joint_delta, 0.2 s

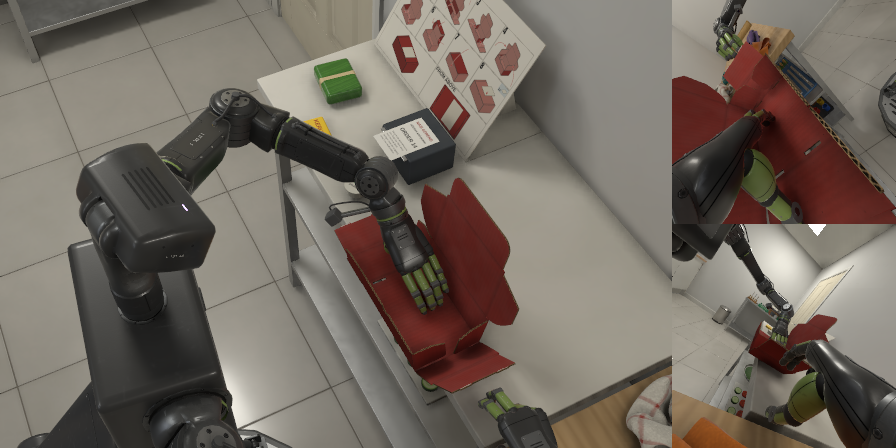R joints 59 49 -62 65 144 -80 -92, 497 -215 915, -3 59 -81, -3 81 59, 64, tips 15 7 125, 24 86 126, 7 87 125, -10 40 66, -21 39 59. L joints 70 50 -83 96 99 -49 -51, 487 142 846, 16 -1 -99, -9 100 -2, 96, tips 14 37 105, 21 -130 107, 4 -130 108, -13 -131 104, -31 -125 84. Torso joints 394. Base. Camera 89 -696 2244, 18 58 -80, 95 -32 -2

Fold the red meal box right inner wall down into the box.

R489489499513489524501501t500500500i500500500m500501500r500501500l500500500 L487496488488494500493500t505495503i500501500m503513507r500500500l500499499 B500500500
